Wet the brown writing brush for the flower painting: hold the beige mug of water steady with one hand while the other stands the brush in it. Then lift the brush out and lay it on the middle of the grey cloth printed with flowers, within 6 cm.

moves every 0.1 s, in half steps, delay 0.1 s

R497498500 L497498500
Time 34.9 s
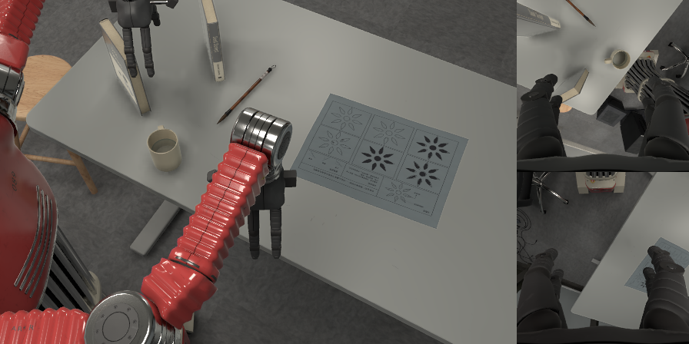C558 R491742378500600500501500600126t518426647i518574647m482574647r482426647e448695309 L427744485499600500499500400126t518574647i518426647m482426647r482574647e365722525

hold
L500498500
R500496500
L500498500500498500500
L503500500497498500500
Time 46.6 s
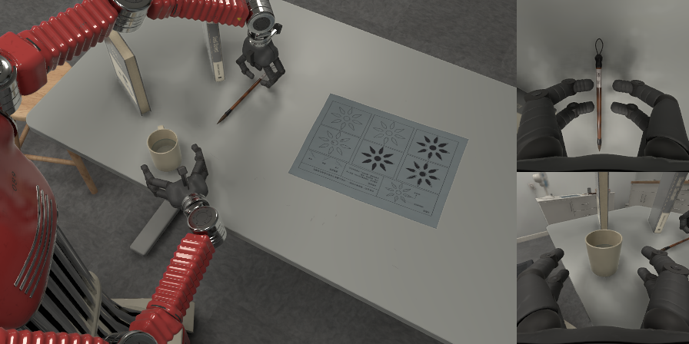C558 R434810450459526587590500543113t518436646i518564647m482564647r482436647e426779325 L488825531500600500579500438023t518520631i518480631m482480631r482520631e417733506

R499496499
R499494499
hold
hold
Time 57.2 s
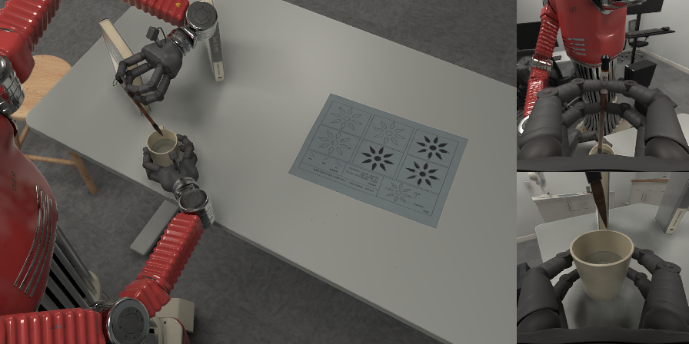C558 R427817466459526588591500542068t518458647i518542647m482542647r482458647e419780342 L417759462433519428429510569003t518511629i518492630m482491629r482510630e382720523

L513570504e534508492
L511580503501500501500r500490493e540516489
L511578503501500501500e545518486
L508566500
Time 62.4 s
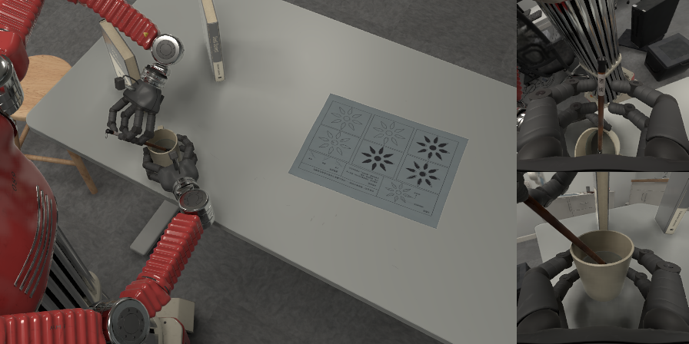C558 R427817466459526588591500542068t518458646i518542647m482542647r482458646e419781342 L407794458450557434436527572023t518520630i518481630m482482630r482519630e370721525

Li500498500
Lt500501500
hold
hold
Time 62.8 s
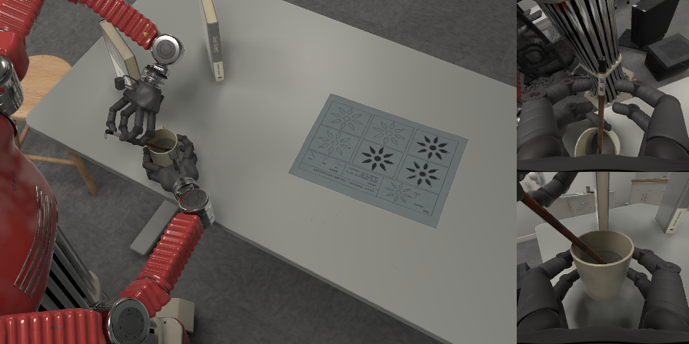C558 R427817466459526587591500542068t518458646i518542647m482542647r482458646e419781342 L407794458450557434436527572028t518522631i518478631m482478630r482522630e370721525

hold
L503496500499500501500
L504494499499500504500
hold
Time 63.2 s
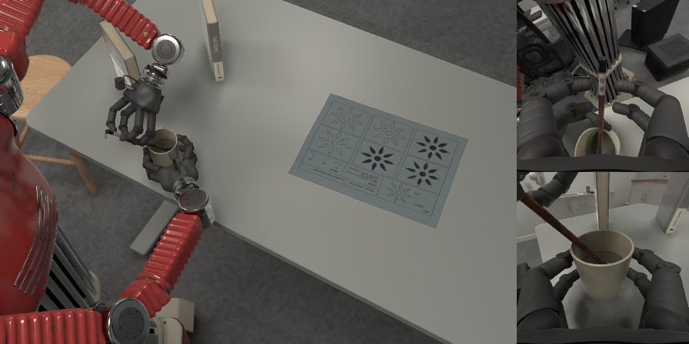C558 R427817466459526587591500542068t518458646i518542647m482542647r482458646e419781342 L407793458450556434436527572028t518522631i518478631m482478630r482522630e371721525

hold
hold
Lt500498500i500502500m500502500r500499500
Lt500494500i500505500m500505500r500495500
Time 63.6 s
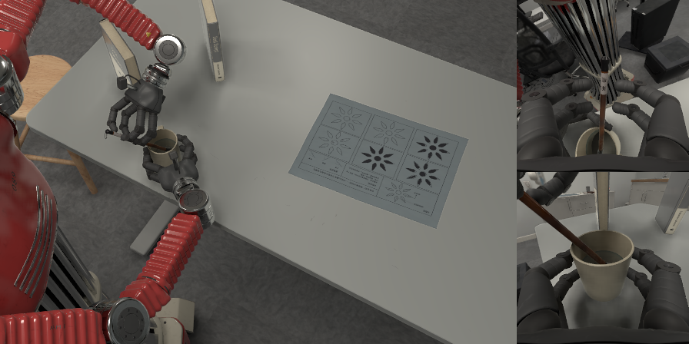C558 R427817466459526588591500542068t518458646i518542647m482542647r482458646e419781342 L407793458449555434435526572028t518522631i518478631m482478630r482522630e371721525

hold
Li500505500m500505500r500495500
Lt500498500i500505500m500505500r500495500
Lt500498500i500505500m500505500r500495500
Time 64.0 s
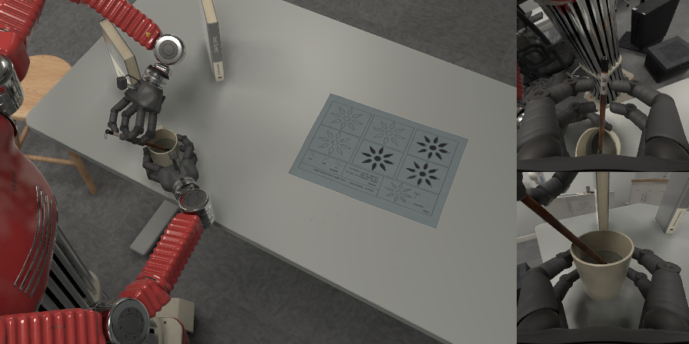C558 R427817466459526588591500542068t518458646i518542647m482542647r482458646e419781342 L407793458449555434435526572017t518516631i518483631m482484630r482517630e371721525

Lt500497500i500505500m500505500r500495500
Lt500497500i500505500m500505500r500495500
Lt500496500i500505500m500505500r500495500
Lt500496500i500505500m500505500r500495500
